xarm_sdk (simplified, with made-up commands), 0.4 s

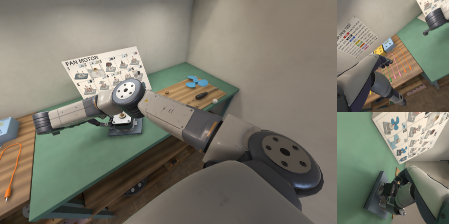R 587 -20 56, -32 -61 -73, 84 -54 7, 18, tips 14 24 124, 15 69 125, 6 45 62, -10 43 56, -22 42 51. L 380 401 286, 0 0 -100, -100 0 0, 96, tips 15 12 123, 21 -106 124, 4 -106 125, -13 -107 122, -28 -104 102. Base. Camera 115 -46 511, 55 -40 -73, -59 -81 0
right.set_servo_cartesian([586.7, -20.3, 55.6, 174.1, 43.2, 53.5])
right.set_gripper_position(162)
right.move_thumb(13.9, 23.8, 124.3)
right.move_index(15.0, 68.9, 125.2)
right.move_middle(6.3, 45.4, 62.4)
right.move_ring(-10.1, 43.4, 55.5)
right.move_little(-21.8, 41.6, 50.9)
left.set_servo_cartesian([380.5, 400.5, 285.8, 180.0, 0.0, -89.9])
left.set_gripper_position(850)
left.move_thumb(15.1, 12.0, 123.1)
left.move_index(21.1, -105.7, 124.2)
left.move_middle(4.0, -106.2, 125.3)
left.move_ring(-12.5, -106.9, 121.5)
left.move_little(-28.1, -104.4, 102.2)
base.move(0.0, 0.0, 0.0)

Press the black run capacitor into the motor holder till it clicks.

right.set_servo_cartesian([584.8, -19.4, 51.7, 174.1, 43.5, 53.5])
right.set_gripper_position(25)
right.move_thumb(17.6, 44.9, 118.3)
right.move_index(18.4, 48.1, 118.2)
right.move_ring(-10.3, 43.7, 55.3)
right.move_little(-21.4, 41.6, 50.9)
left.set_servo_cartesian([380.3, 399.9, 285.8, 180.0, 0.0, -90.0])
